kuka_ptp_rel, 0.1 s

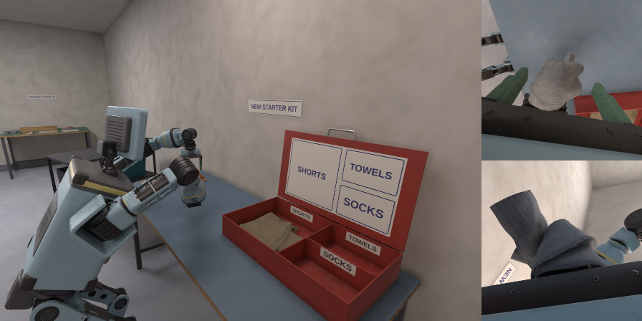R joints 154 11 -146 107 -65 -64 -172, 545 67 1085, 34 91 23, -94 33 6, 4. L joints 147 15 -92 64 112 -105 -56, 566 93 1136, 0 -1 -100, 95 -31 1, 100. Torso joints 368. Base. Camera -8 -1190 1561, 57 78 -26, 81 -59 1

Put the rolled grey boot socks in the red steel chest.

R: PTP_REL {A1 0.04, A2 0.06, A3 -0.02, A4 0.07, A5 -0.02, A6 -0.03, A7 -0.02}
R: GRIP(0.3)
L: PTP_REL {A1 -0.02, A2 0.49, A3 -1.63, A4 1.65, A5 0.68, A6 1.84, A7 0.52}
L: GRIP(97.0)
